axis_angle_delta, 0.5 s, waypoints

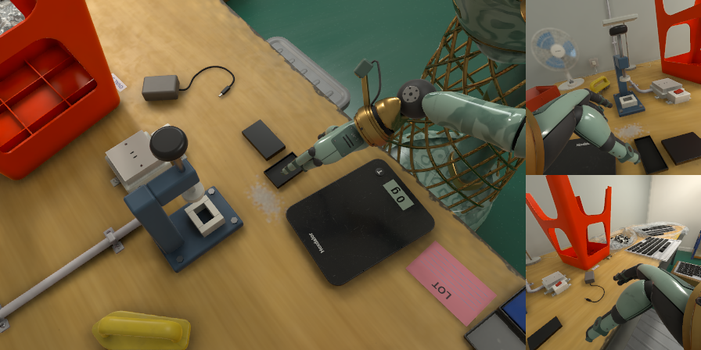R 414 -44 202, 45 61 -66, 79 -62 -3, 81, tips 13 -10 103, 18 89 104, 3 90 105. L 448 283 129, 47 -35 -81, -72 -68 -12, 57, tips 13 8 104, 13 -87 104, 5 -37 62. Camera 489 680 787, 4 -49 -87, -99 8 -9

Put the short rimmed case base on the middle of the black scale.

right position: 0.0 0.0 0.0; rotation: 0.68 -0.55 0.48 0.1
left position: 3.6 -4.2 -12.3; rotation: -0.10 0.58 -0.81 13.7; gripper: 5.8; thumb: 0.0 0.0 0.0; index: 0.0 -0.1 0.0; middle: 0.0 0.0 0.0
